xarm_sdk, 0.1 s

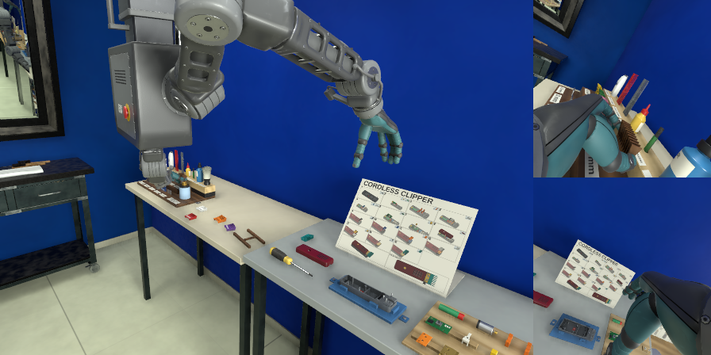R 392 -509 1340, 0 0 -100, 100 0 0, 96, tips 15 -12 123, 21 106 124, 4 106 125, -13 107 122. L 331 741 957, 90 21 -38, 17 -98 -13, 28, tips 16 -16 124, 15 -74 126, 6 -45 63, -10 -44 55. Base. Camera -276 -1020 1534, 54 79 -30, 83 -55 3
right.set_servo_cartesian([391.8, -509.2, 1340.5, -180.0, 0.0, 90.0])
right.set_gripper_position(850)
right.move_thumb(15.0, -12.1, 123.1)
right.move_index(21.1, 105.7, 124.2)
right.move_middle(4.0, 106.3, 125.3)
right.move_ring(-12.5, 106.7, 121.6)
left.set_servo_cartesian([330.8, 741.4, 957.0, -161.4, -66.5, -7.0])
left.set_gripper_position(249)
left.move_thumb(15.9, -16.2, 124.5)
left.move_index(14.8, -74.0, 125.6)
left.move_middle(6.4, -44.7, 62.9)
left.move_ring(-9.9, -43.5, 55.4)
base.move(0.0, 0.0, 0.0)

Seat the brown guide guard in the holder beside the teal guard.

right.set_servo_cartesian([391.8, -509.1, 1340.4, -180.0, 0.0, 90.0])
right.move_thumb(14.9, -12.0, 123.1)
left.set_servo_cartesian([330.3, 744.8, 954.2, -164.5, -66.7, -4.2])
left.set_gripper_position(119)
left.move_thumb(17.1, -30.7, 122.4)
left.move_index(17.1, -59.9, 122.6)
left.move_middle(6.4, -44.7, 62.8)
left.move_ring(-9.8, -43.1, 55.8)
base.move(0.0, -0.1, 0.0)
